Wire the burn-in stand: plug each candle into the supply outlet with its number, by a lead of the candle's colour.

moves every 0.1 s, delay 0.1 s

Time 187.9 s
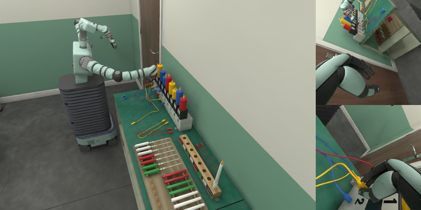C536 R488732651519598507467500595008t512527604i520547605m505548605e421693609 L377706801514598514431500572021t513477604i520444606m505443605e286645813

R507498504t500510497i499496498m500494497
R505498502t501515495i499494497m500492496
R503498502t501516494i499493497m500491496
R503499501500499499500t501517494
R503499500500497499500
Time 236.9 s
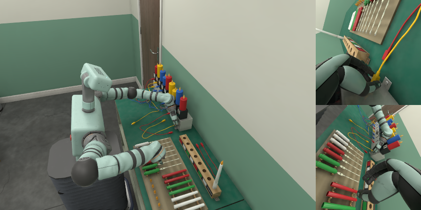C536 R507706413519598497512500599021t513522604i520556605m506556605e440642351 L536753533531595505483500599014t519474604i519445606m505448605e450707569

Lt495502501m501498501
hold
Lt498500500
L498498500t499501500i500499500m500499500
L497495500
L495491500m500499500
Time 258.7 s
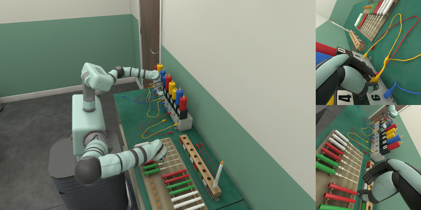C536 R508706415519598498511500599021t513522604i520556605m506556605e443641353 L509732581519598507468499595008t513473605i520451606m505451605e425676595

L508498502t500495498i500503499
L510498502t500493498e512509495
L509498502i499504499m500503499e511511495
L507499502t501490497i499505498m499505498
L505498502500500499500t501487496i499507498m499506497
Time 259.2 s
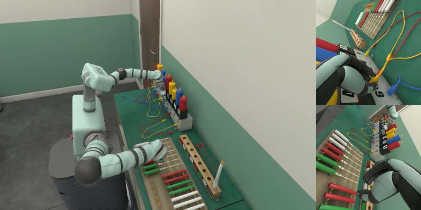C536 R509706415519598497511500599021t513522604i520556605m506556605e443642353 L514732582518598507468500595008t512472604i520452605m506451605e429679593

L503499501t502483494i498508497m499508496
L502498501e506508498
L503498502500502500500t502483494i498508497e508510496
L503499502500504500500t502482493i499509496m500508496e510508494
Lt502480492i498511496m500509496
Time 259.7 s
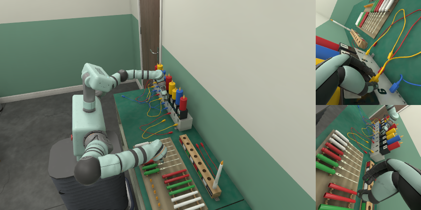C536 R508706415520598497511500599021t513522604i520556605m506556605e443642353 L516732583519598506470500595007t514471604i520452605m505452604e432682591

Lt501478491i498512495m499510495
Lt500477490i497513495m499511495
hold
L501499501500501499500t501473487i496515493m499513493
L503499502500503499500t504462476i495522489m497518488
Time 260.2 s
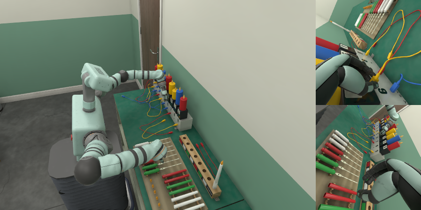C536 R508706415519598498511500599021t513522604i520556605m506556605e443642353 L516732583519598506471500596006t514471604i520452605m507452605e433683591

L504499503500505499500t504461475i496523488m497519488
L504499504501506496500t504461474m497519488e507508495
L504499503502505494500t503461475m497520488e502509499
L506500504502503495500e504507498
L507500504i495525487e507506496
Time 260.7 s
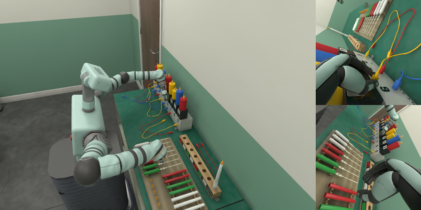C536 R508706415520598498511500599021t513522604i520556605m506556605e443642353 L517732584525597505480500598005t517469603i520450606m505452605e435686589

L505500503t503462474i495525488m498520488
L503500502500500499500
hold
L503500502
L502500502
L500499500
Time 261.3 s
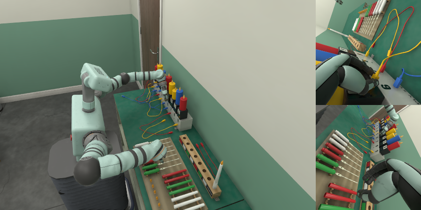C536 R508706415520598498511500599021t513522604i520556605m506556605e443642353 L519732585526596505481500598004t518468603i521450606m506452605e436687589

L497499499
L497498499
hold
L498498499
Lt501466480i495522489m498517490
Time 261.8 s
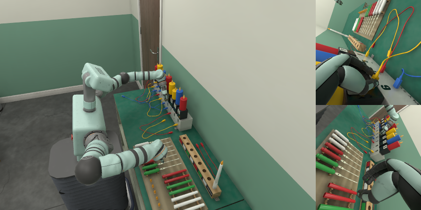C536 R509706416519598497511500599021t513522604i520556605m506556605e443642353 L518732584527596505481500598005t517469603i521450606m506452605e434687590

Lt500471485i496519491m499514492
hold
Lt502469483m499515492
L500497501t504466479i502522490m503517490
Lt505463475i502524488m502519488
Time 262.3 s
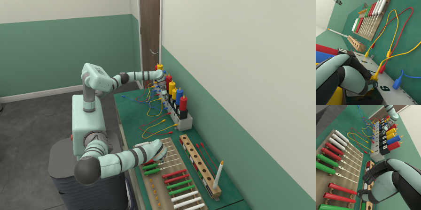C536 R508706415520598498511500599021t513522604i520556605m506556605e442642353 L517732584526596506481500598005t515469604i513451606m502452605e434687590

Lt504461474
hold
Lm499519488
Lt501469482i497519491m500515491
L498498499t500488496i499507498m500505498e502505498
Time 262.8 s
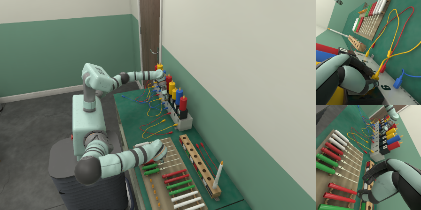C536 R509706415519598498511500599021t513522604i520556605m506556605e442642353 L518732584527596505481500598005t517469604i519451606m505452605e434687590

Lt500501500i500499500m499500500e502506498
Lt500501500i500499500m500499500
L497497499t500499500m500501500
L497494499t500499499m500500499
L496491498t500502499i500497499m500497499
